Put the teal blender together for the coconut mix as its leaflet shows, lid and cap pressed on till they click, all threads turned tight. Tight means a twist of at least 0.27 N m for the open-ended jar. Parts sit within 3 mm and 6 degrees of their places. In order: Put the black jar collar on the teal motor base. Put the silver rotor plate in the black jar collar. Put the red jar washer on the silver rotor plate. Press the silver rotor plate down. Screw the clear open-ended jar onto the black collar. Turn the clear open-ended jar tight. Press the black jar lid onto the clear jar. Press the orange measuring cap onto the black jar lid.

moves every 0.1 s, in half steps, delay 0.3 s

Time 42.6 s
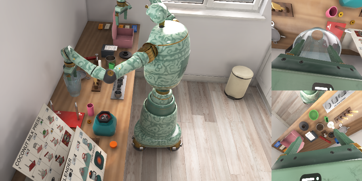C542 R479714684500600501452501412110e535673728 L405762560499600499489499401079e468732537

L565486452500416500500
L563486452500416500500
L563488452500416500500
L563488450500416500500
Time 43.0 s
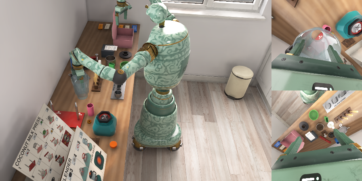C542 R479714684500600501452501412110e535673728 L419760551500600500548500412079e484722524

L562488446500418500500e577448487
L562488444500418500500e576454493
L562488444500418502500e574452499
L561488440500418500500e573452505
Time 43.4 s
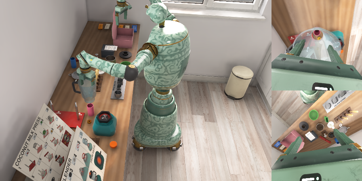C542 R479714684500600501452501412110e535673728 L433759540500600499590500457079e501709518

L563488436500418500500e570456510
L564488432500418500500e568458514
L568488427500420500500e564460516
L569488421498422500500e559466519
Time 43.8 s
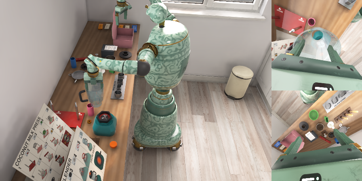C542 R479714684500600501452501412110e535673728 L448757527500600500597500525079e521697518

L564488426498432500500e549472518
L547490442498452500500e532482512
L529492460498470500500
L517496478500484500500
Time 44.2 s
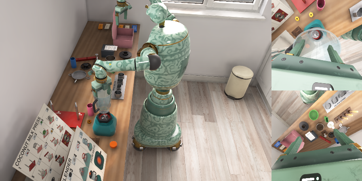C542 R479714684500600501452501412110e535673728 L460756513500600500571500570079e531691521

L509496491500494500500
L504498498
hold
L500498500500500500500
